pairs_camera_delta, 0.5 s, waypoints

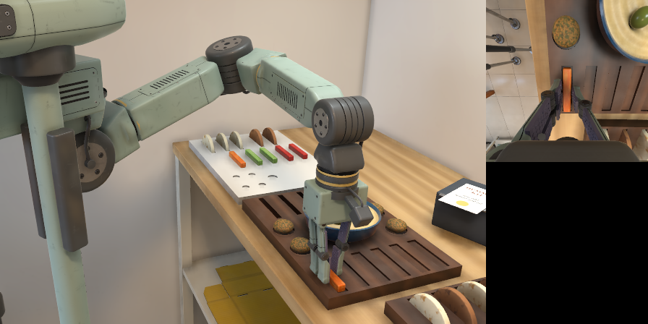R 139 167 854, -2 92 38, 93 -13 35, 18. Base. Camera 517, 2 -93 -38

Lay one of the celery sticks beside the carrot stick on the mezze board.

position x=+1 y=-18 z=-6 rotation rx=+0.0 ry=+0.0 rz=-0.1 grip=+3 | base forward=+0 left=+0 turn_left=+0.0
